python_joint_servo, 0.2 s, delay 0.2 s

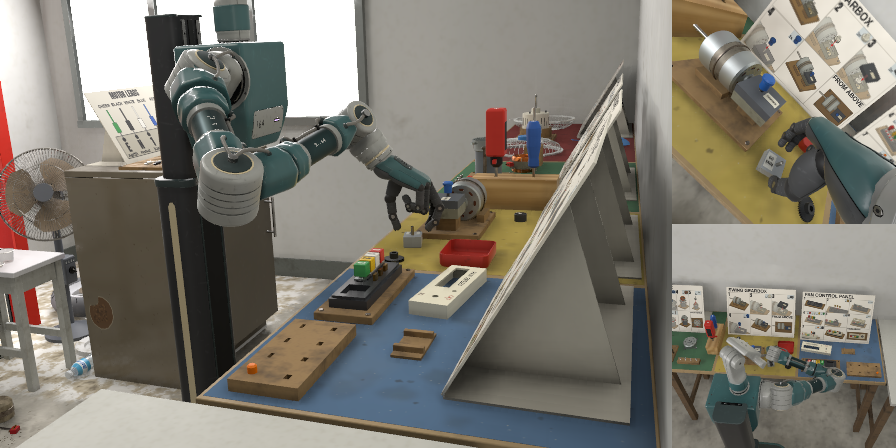R joints 51 47 -67 132 33 -84 62, 445 -63 45, 1 1 -100, 97 23 1, 45, tips 15 17 124, 24 77 125, 6 77 126, -10 40 66, -22 39 60. Torso joints 630. Camera 824 -1332 383, -38 89 -24, 92 38 -6
arm.servo_j([0.890, 0.826, -1.162, 2.307, 0.573, -1.465, 1.087])
arm.gripper.move(0.045)
arm.move_thumb(0.015, 0.017, 0.124)
arm.move_index(0.024, 0.077, 0.125)
arm.move_middle(0.006, 0.077, 0.126)
arm.move_ring(-0.010, 0.040, 0.066)
arm.move_little(-0.022, 0.039, 0.060)
torso.move(0.630)

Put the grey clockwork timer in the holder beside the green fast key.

arm.servo_j([0.869, 0.825, -1.173, 2.295, 0.545, -1.446, 1.088])
arm.gripper.move(0.046)
arm.move_ring(-0.010, 0.040, 0.067)
arm.move_little(-0.021, 0.039, 0.060)
